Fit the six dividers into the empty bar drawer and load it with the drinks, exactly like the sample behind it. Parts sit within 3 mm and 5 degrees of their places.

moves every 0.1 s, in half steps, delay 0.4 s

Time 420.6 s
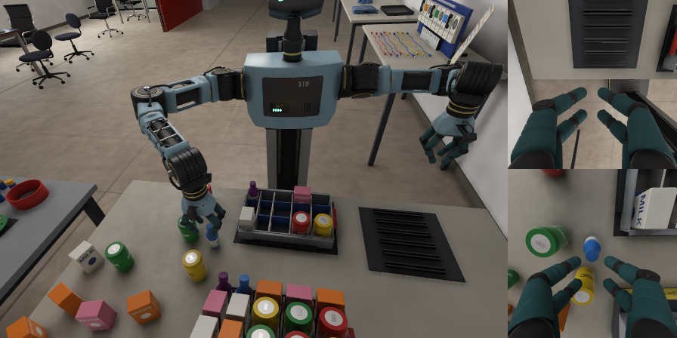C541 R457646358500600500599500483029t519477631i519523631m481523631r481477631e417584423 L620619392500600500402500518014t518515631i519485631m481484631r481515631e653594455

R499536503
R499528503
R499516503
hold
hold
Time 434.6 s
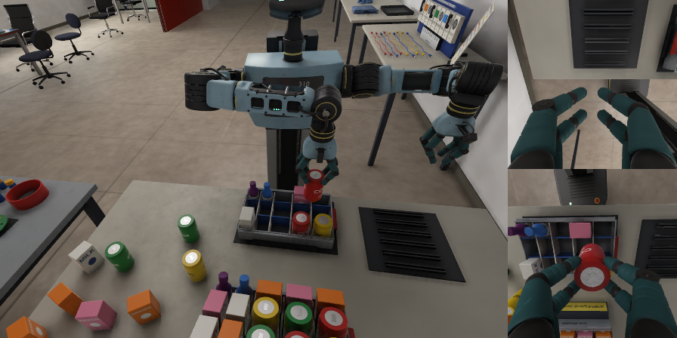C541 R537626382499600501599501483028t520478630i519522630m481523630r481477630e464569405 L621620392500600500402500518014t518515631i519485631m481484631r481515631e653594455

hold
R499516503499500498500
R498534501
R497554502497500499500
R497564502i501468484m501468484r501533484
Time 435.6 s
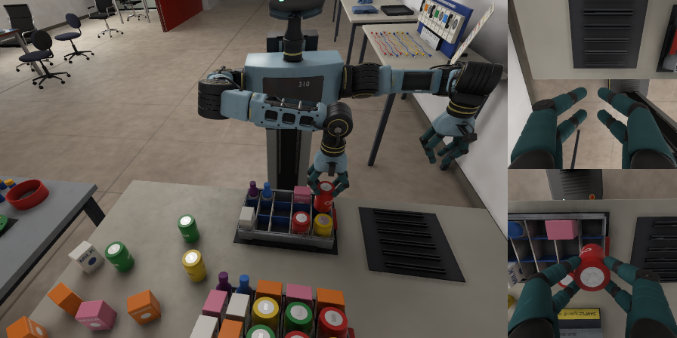C541 R543637380500600499599500483028t520478630i519522630m481523630r481477630e469574404 L620619392500600500402500518014t518515631i519485631m481484631r481515631e653594455

R499540503i501468484m501468484r501533484
R499522503i501468484m501468484r501533484
R497510502i501468484m501468484r501533484
Ri501468484m501468484r501533484
Ri501468484m501468484r501533484
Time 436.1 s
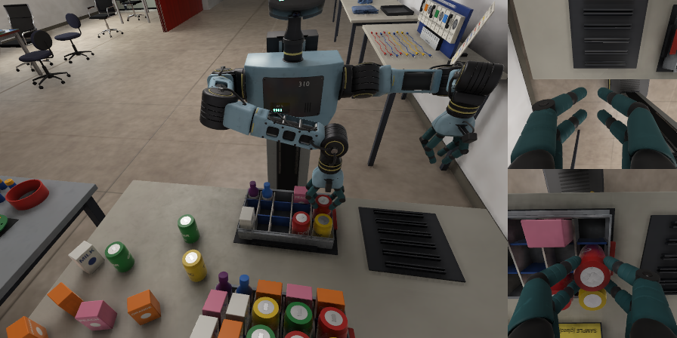C541 R543651380500600499599500483028t520478630i519522630m481522630r481477630e470580402 L620619392500600500402500518014t518515631i519485631m481484631r481515631e653594455

Ri501468484m501468484r501533484
Ri501468484m501468484r501533484
Rt499510497i501483494m501483494r501518494
Rt500500501i500499500m500501500r500499500
Rt500498500i500502500m500502500r500498500
Rt500496500i500504500m500503500r500496500
Rt500492500i500507500m500507500r500493500
Rt499491500i500508500m500508500r500492500
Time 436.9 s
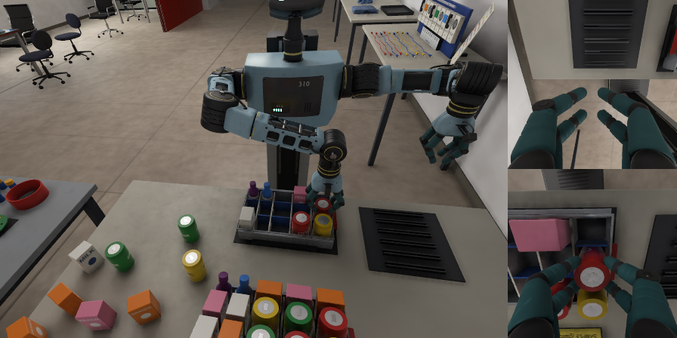C541 R543654380500600499599500483029t520478630i519523630m481523630r481477630e471582402 L620619392500600500402500518014t518515631i519485631m481484631r481515631e653594455

R499500503t499495500i500506500r500495500
Rt499498500i500503500m500503500
R499490503t500500501
R498474501t500500501
R488450500
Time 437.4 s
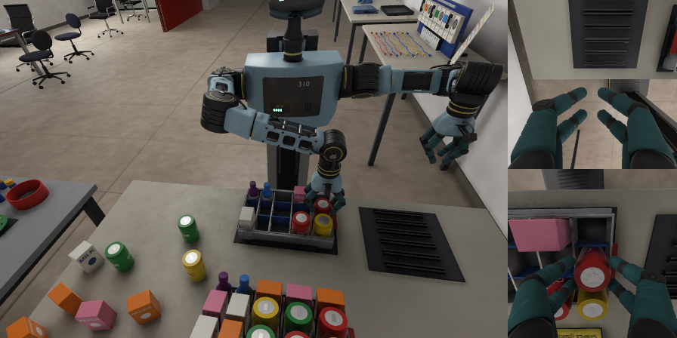C541 R542654380500600499599500483046t519468630i519531631m481531631r481469631e471582402 L620619392500600500402500518014t518515631i519485631m481484631r481515631e653594455

R471428500
R438428497e443460508
R399448491e408468512
R368474488e385482517
R351490487503500501500e376490526
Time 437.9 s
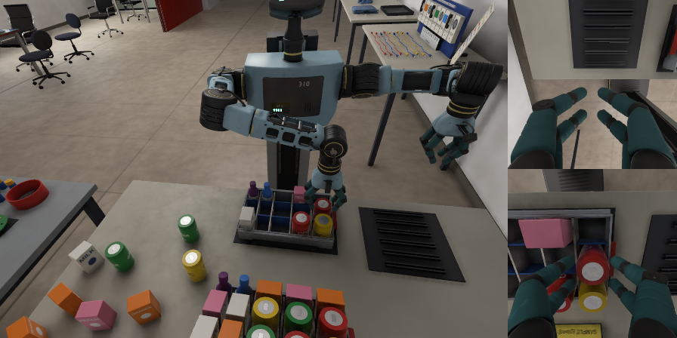C541 R542650380500600499599500483049t519468631i519533631m481533631r481468631e470580402 L620619392500600500402500518014t518515631i519485631m481484631r481515631e653594455

R345498486
R345498489
R345500489
R345500489e392506561
R344500487
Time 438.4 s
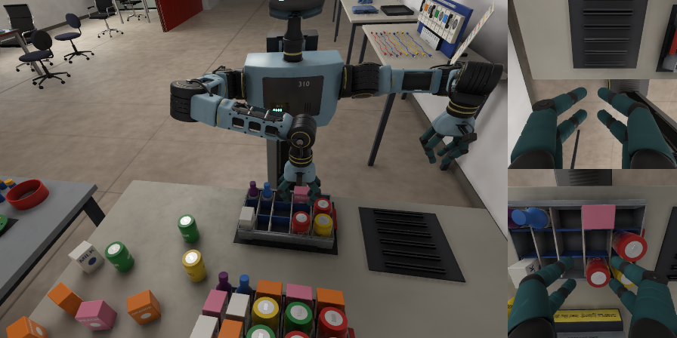C541 R520641378501600498599499483049t519468631i519533631m481533631r481468631e451574405 L620619392500600500402500518014t518515631i519485631m481484631r481515631e653594455

R342500488
R344500487
R342502488e427516571
R344502487
R344500487
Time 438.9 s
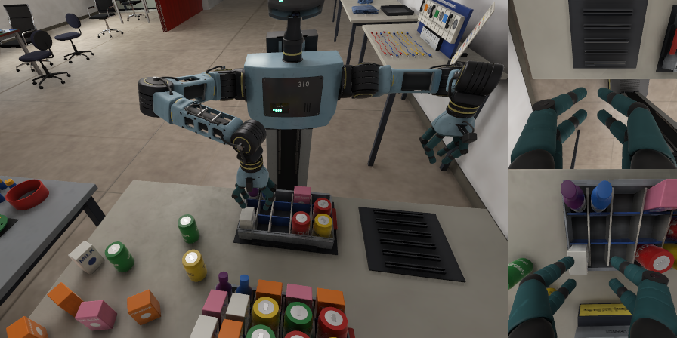C541 R488641375501600499599499483049t519468631i519533631m481533631r481468631e426575417 L620619392500600500402500518014t518515631i519485631m481484631r481515631e653594455

R350502490
R358504490
R386512493502500503500
R421526496
R457530499
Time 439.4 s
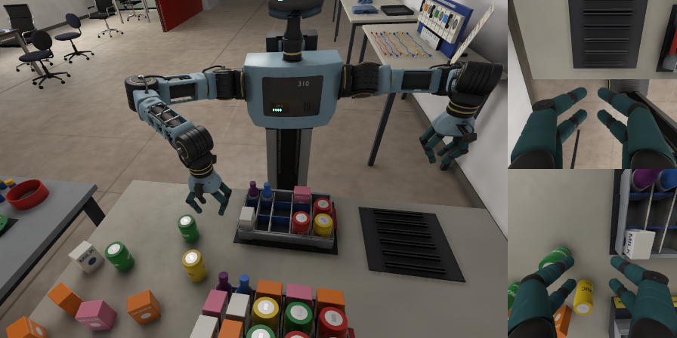C541 R456641372501600499599499483049t519468631i519533631m481533631r481468631e411579432 L620619392500600500402500518014t518515631i519485631m481484631r481515631e653594455

hold
hold
R498502501
hold
hold
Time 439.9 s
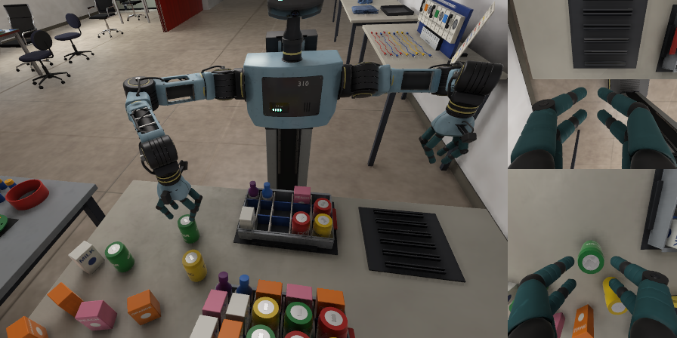C541 R438645370500600500599500483049t519468631i519533631m481533631r481468631e405583440 L620619392500600500402500518014t518515631i519485631m481484631r481515631e653594455

R498510501e502494499
R499524503
R499540503
R499548503
R498544501
R499534503
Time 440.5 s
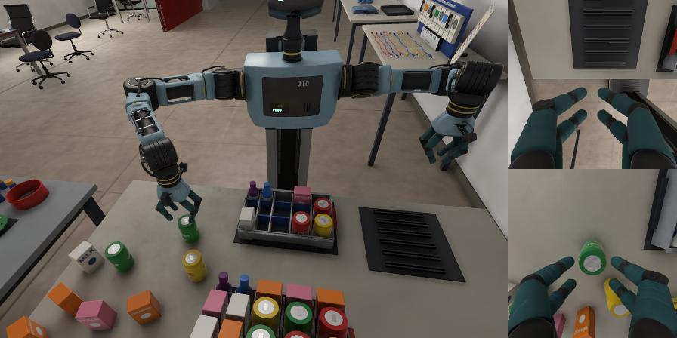C541 R437647370500600500599500483049t519468631i519533631m481533631r481468631e405583440 L620619392500600500402500518014t518515631i519485631m481484631r481515631e653594455

R501518502
hold
hold
hold
R498500501t500505500i500495501m500495501r500505501
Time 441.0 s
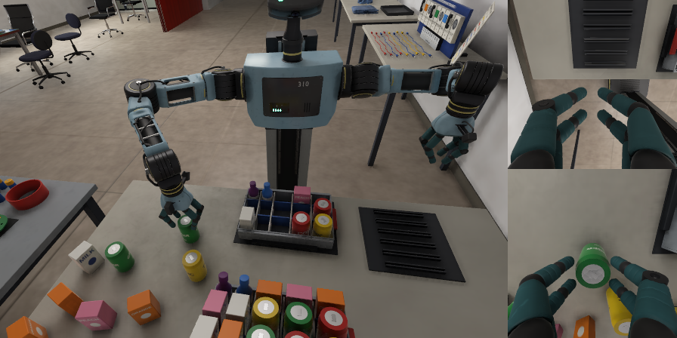C541 R437655370500600500599500483049t519468631i519533631m481533631r481468631e406585439 L620619392500600500402500518014t518515631i519485631m481484631r481515631e653594455

hold
Rt500505500i500495500
Rt500505500i500495500m500495500r500505500
Rt500505500i500495500m500494500r500506500
Rt500505500i500495500m500494500r500506500
Rt500500499i500500499m500499500r500506500
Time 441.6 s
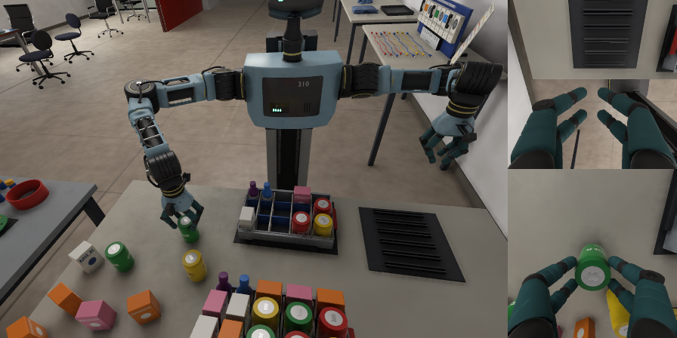C541 R437656370500600500599500483041t519472631i519529631m481529631r481471631e406585438 L620619392500600500402500518014t518515631i519485631m481484631r481515631e653594455

Rt500506499i500491498m500492498r500508498
Rt500515495i500477492m500478492r500521492
Rt500518494i500472490m500473489r500525489
R499496503r500524490
R499480503
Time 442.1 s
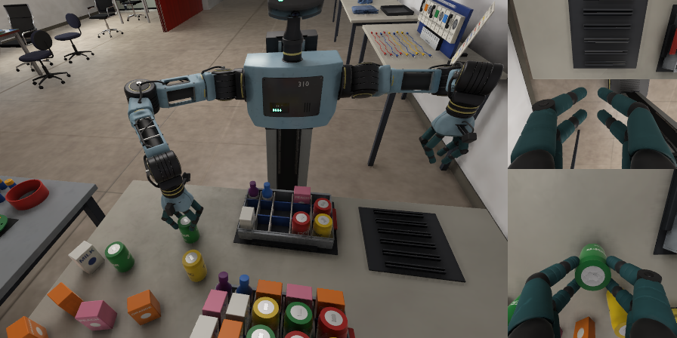C541 R437656370500600500599500483036t519475631i519527631m481526632r481476632e406585438 L620619392500600500402500518014t518515631i519485631m481484631r481515631e653594455

R502458503
R509426503m500476491
R525398505
R554386510t499518494i500470488m500473489r500526489e511462491
R585388514t499520492i500467485m500469486r500529486e521454477
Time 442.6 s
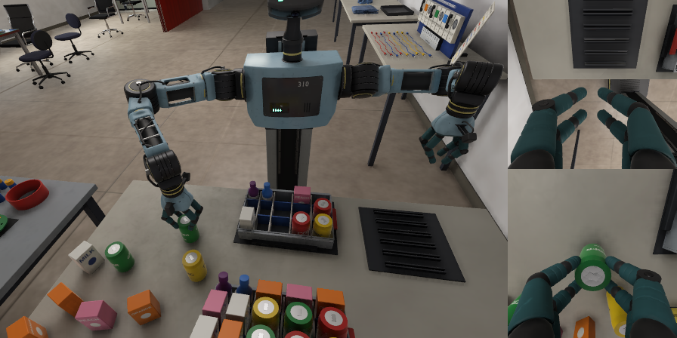C541 R437655370500600500599500483031t520478630i519525631m481523631r481479631e406585439 L620619392500600500402500518014t518515631i519485631m481484631r481515631e653594455

R615414519t499522491i500464483m500467484r500532484e532456460
R638442522i500465483e539462451
R651470524e549468440
R657486525501500497500e559472433
R658496526e569474429
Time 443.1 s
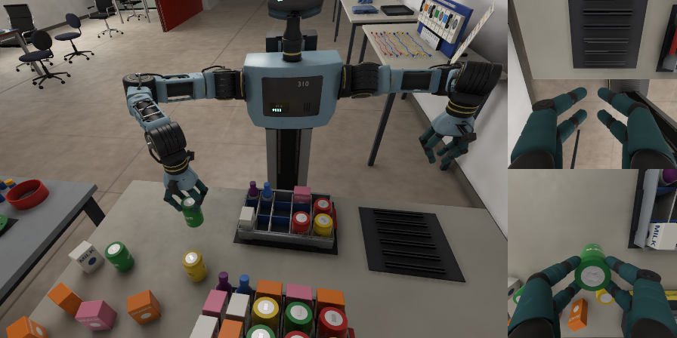C541 R446635372500600500599500483030t520478630i519525631m481522631r481479631e407580438 L620619392500600500402500518014t518515631i519485631m481484631r481515631e653594455

R659498528e578478428
R659500528e589478428
R661500527e599480431
R661500527e609480437
R658500526e615486442
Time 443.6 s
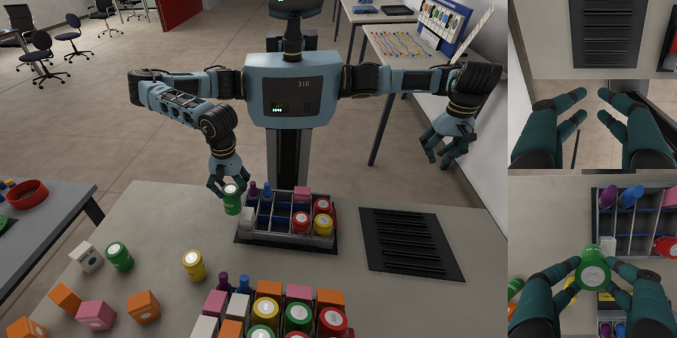C541 R477629376500600500599500483030t520478630i519524631m481522631r481479631e417573426 L620619392500600500402500518014t518515631i519485631m481484631r481515631e653594455

R645500525500500496500e610492453
R624498522e599496465
R593500518e576500477
R564498514e553500487
R534500509
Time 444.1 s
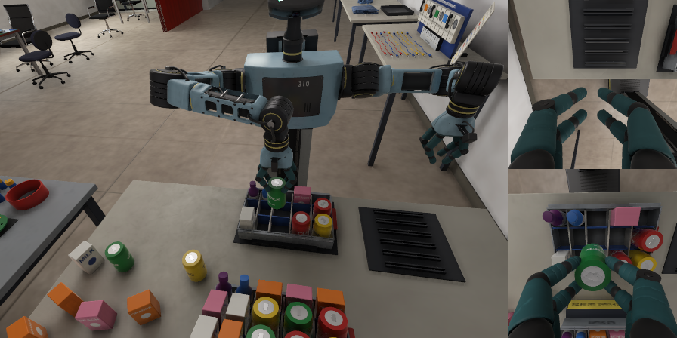C541 R510629380499600500599501483030t520478630i519524631m481522631r481479631e438568412 L620619392500600500402500518014t518515631i519485631m481484631r481515631e653594455

hold
hold
hold
hold
hold
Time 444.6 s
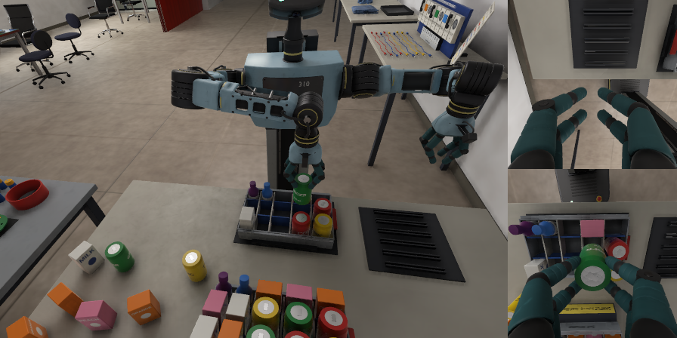C541 R527629383501600500599499483030t520478630i519524631m481522631r481479631e453567407 L620619392500600500402500518014t518515631i519485631m481484631r481515631e653594455

hold
R498498504
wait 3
R497514502
R494532502501500497500
R494552502
R497564502
R497570502i501465483m501467484r501532484e503528491
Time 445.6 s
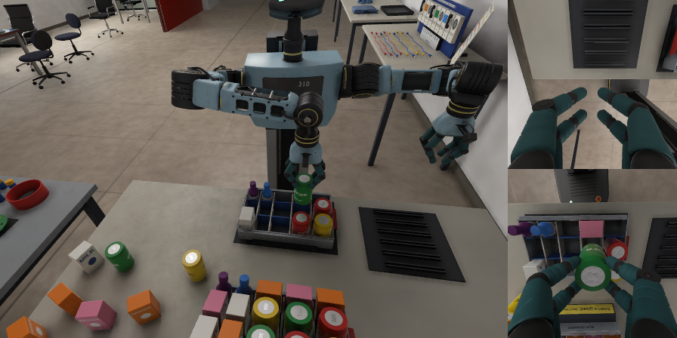C541 R527630383501600500599499483030t520478630i519524631m481522631r481479631e453567407 L620619392500600500402500518014t518515631i519485631m481484631r481515631e653594455

R498570504i501465483m501467484r501532484e506526491
R498566504i501465483m501467484r501532484e506526491
R499562503i501465483m501467484r501532484e506528491
R498554504i501465483m501467484r501532484e509526492
R498542501i501465483m501467484r501532484e504520495
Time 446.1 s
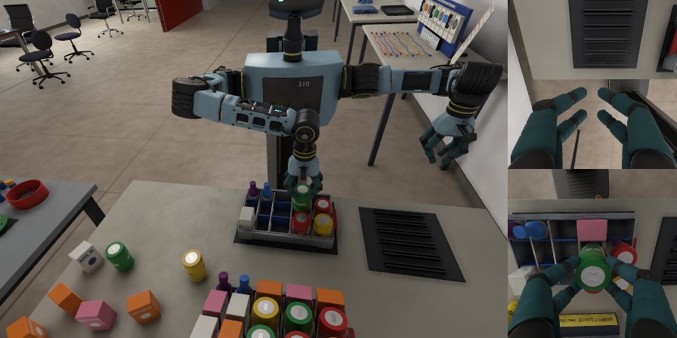C541 R526642383502600500599498483030t520478630i519524631m481522631r481479631e453572405 L620619392500600500402500518014t518515631i519485631m481484631r481515631e653594455

R497524502i501465483m501467484r501532484
Ri501464483m501467484r501532484
Ri501464483m501467484r501532485
Ri501465483m501467484r501532484
Ri502465483m502467484r502532484
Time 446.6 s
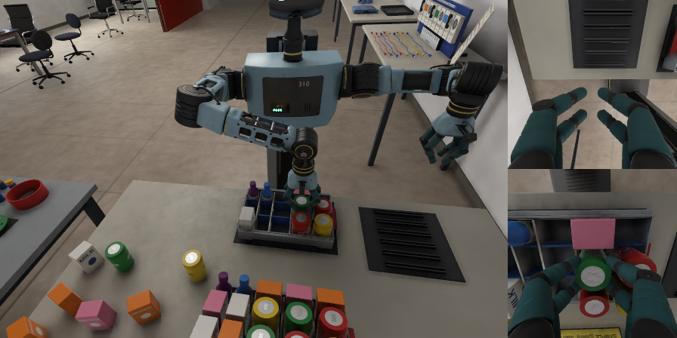C541 R526654383502600500599498483030t520478630i519524631m481522631r481479631e454577404 L620619392500600500402500518014t518515631i519485631m481484631r481515631e653594455

Ri502465483m502467484r502532484
R499500503t499511497i501481494m501482494r501517494
Rt500499500i500499500m500499500r500500501
Rt500498500i500502500m500502500r500498500
R497500502t500496500i500504500m500504500r500496500
Rt500495500i500505500m500505500r500493500
R497500502t499494501i500505500m500505500r500493500
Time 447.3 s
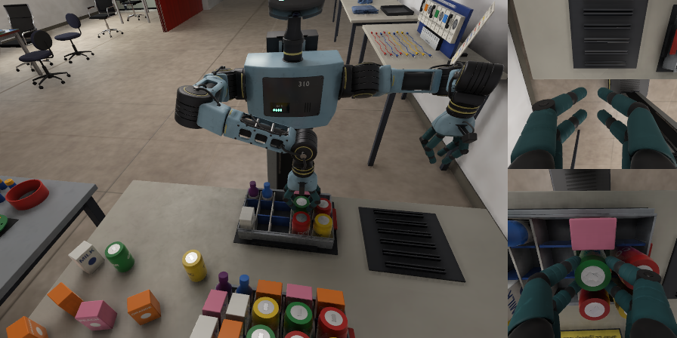C541 R526654383502600500599498483031t520477630i519525631m481523631r481479631e454578404 L620619392500600500402500518014t518515631i519485631m481484631r481515631e653594455

Rt499497501i500503500r500495500
Rt499499500i500499500m500502500r500498500
R499492503
R499482503
R498466501
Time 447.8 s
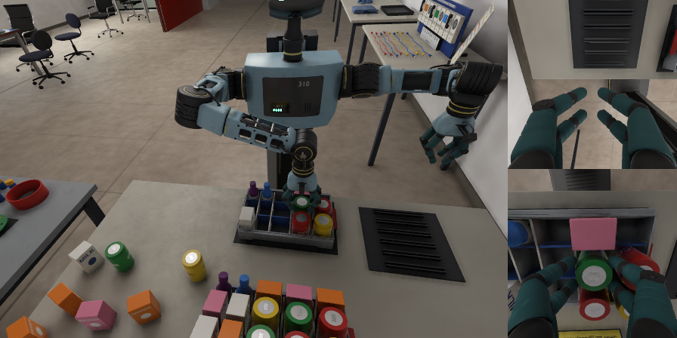C541 R526654383502600500599498483045t519470631i519531631m481529631r481471631e454578404 L620619392500600500402500518014t518515631i519485631m481484631r481515631e653594455

R498450501
R498444501499500503500
R499450503
R499464503500500504500
hold
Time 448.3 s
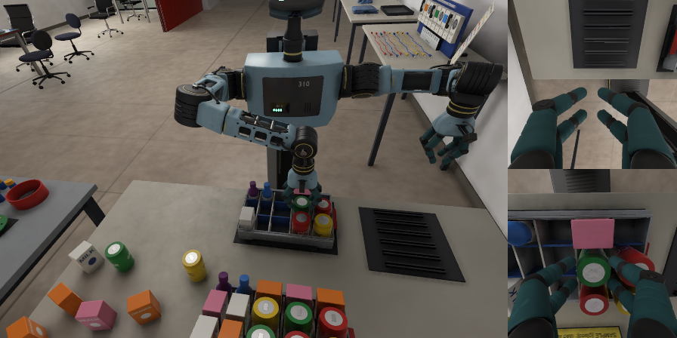C541 R526651383502600500599498483043t519470631i519530631m481530631r481470631e454577404 L620619392500600500402500518014t518515631i519485631m481484631r481515631e653594455

hold
hold
hold
B500498503
B499493510
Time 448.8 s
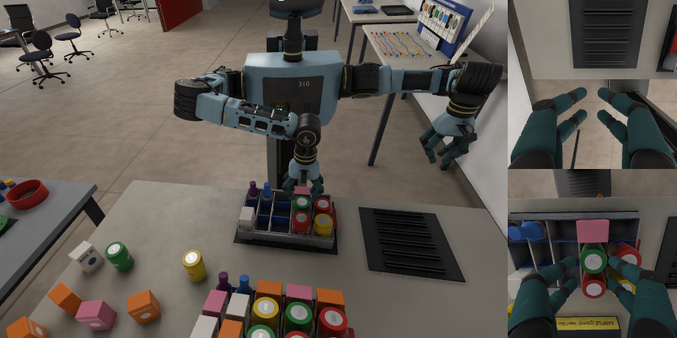C541 R526643383500600500599500483043t519470631i519530631m481530631r481470631e454574405 L620619392500600500402500518014t518515631i519485631m481484631r481515631e653594455

B497484522
B496475534
B495467545
B495461555
B495454564
B495449571
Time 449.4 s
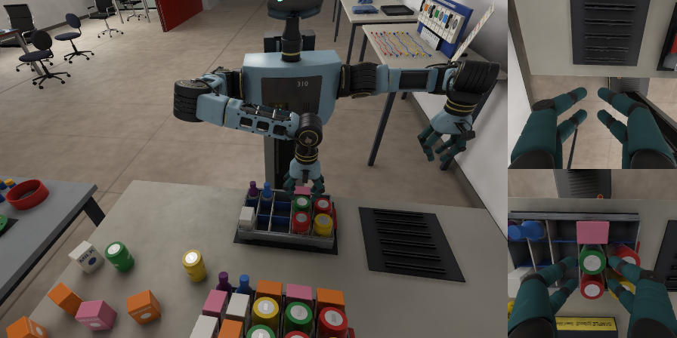C541 R527643384500600501599500487043t519470631i519530631m481530631r481470631e453573404 L621620397500600500401500514014t518515631i519485631m481484631r481515631e650593459

B494445577
B494443580
B494441582
B494441582
B494442580
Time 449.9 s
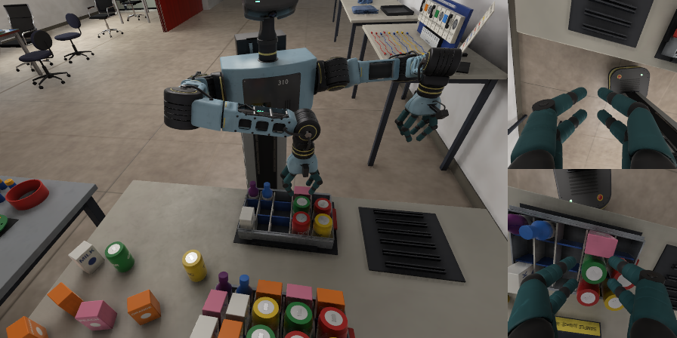C541 R525643390500600500600500509043t519470631i519530631m481530631r481470631e450573393 L614620423500600500400500492014t518515631i519485631m481484631r481515631e632593488

B494445576
B494450571
B494455564
B495461555
B496468544
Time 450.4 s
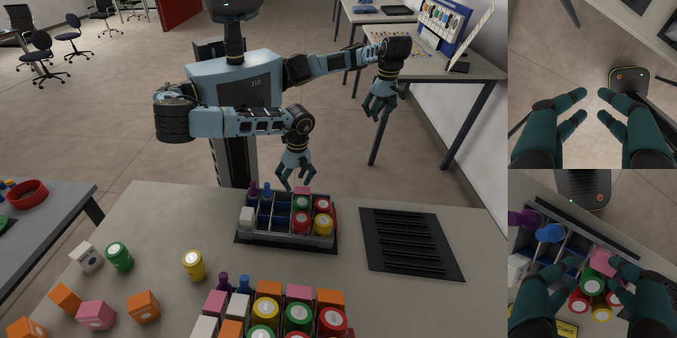C541 R522643397500600500593500537043t519470631i519530631m481530631r481470631e449574378 L597619454500600500407500463014t518515631i519485631m481484631r481515631e596593521

B497476533
B497484522
B499493511
hold
hold
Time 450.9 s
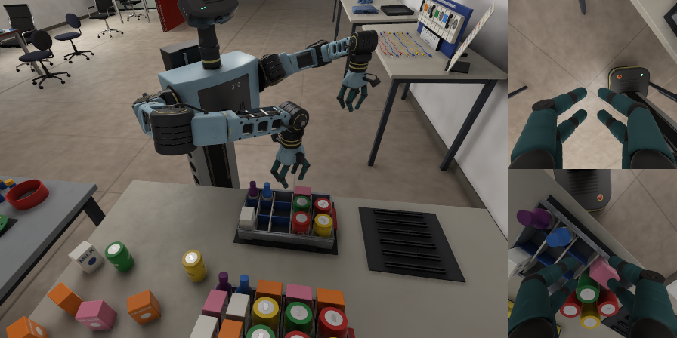C541 R519643401500600500583500555043t519470631i519530631m481530631r481470631e451574368 L581619472500600500416500445014t518515631i519485631m481484631r481515631e563594539

hold
hold
hold
R482500490500496500500t500499500i500501500
R467500478500492500500
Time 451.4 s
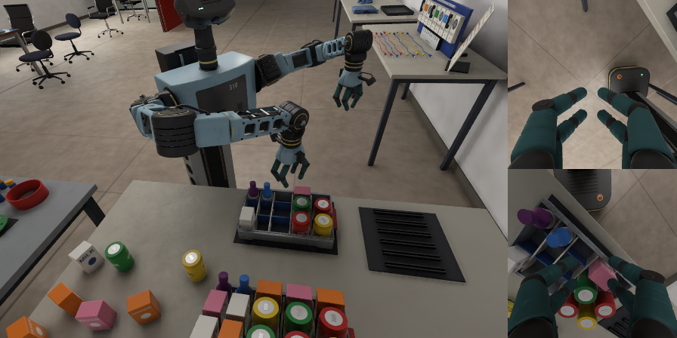C541 R519643401500600500582500558043t519470631i519530631m481530631r481470631e452574366 L579620474500600500418500443014t518515631i519485631m481484631r481515631e557594541

R440500458500486500500
R416500440500482500500
R393502424500478500500e389500453
R381502415500474500500e369502456
R375502410500472500500e358506465
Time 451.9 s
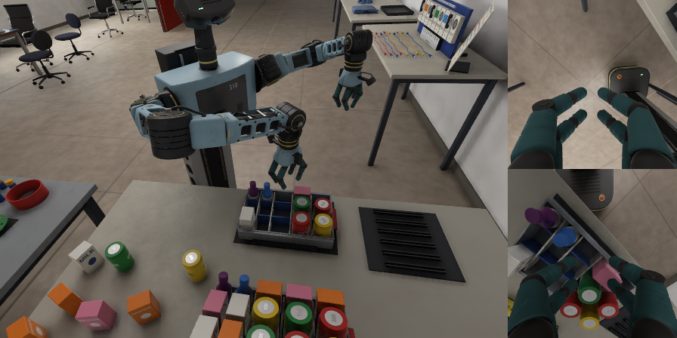C541 R516643399500600500580500560045t519470631i519530631m481530631r481470631e450574364 L579620474500600500418500443014t518515631i519485631m481484631r481515631e557594541

R372502409499470503500e351514475
R371502407499470503500e350520490
R371502407499470503500
R371504407499472503500
R369504408498472501500
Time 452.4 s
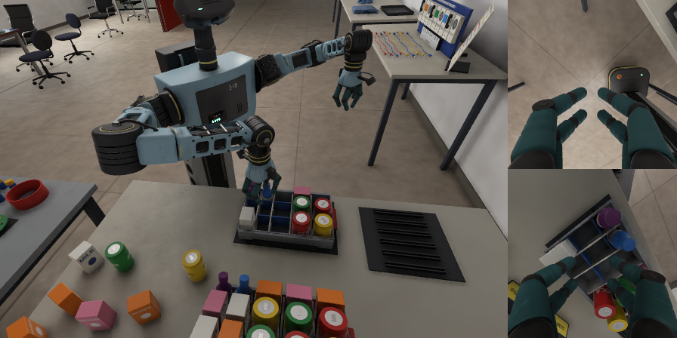C541 R494644383501600501569499573045t519469631i519531631m481530631r481470631e427574355 L579619474500600500418500443014t518515631i519485631m481484631r481515631e557594541

R369504408497470502500
R369502408498470504500
R371502407498470504500
R371502407499472503500
R371504407499472503500
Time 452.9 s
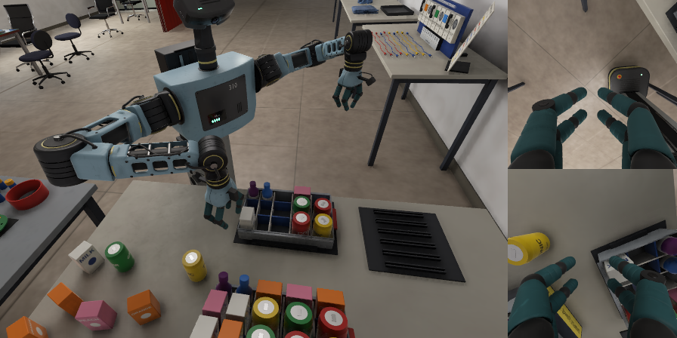C541 R468644364502600501552498585045t519469631i519531631m481530631r481470631e394580356 L579619474500600500418500443014t518515631i519485631m481484631r481515631e557594541

R371504407499472503500
R371504407497470502500
R371502407497470502500e456528550
R369502408497470502500e468524540
R369502408499470503500e478520529
